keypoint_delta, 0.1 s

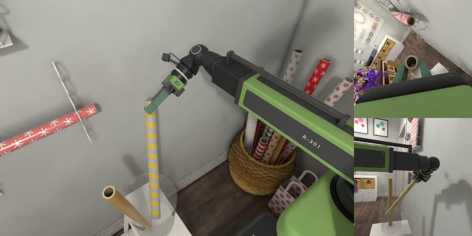R -109 591 580, -70 50 -52, -20 56 80, 32. Camera 1719, -1 74 67, 100 2 0

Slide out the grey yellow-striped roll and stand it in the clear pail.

R491510456508525511506505500
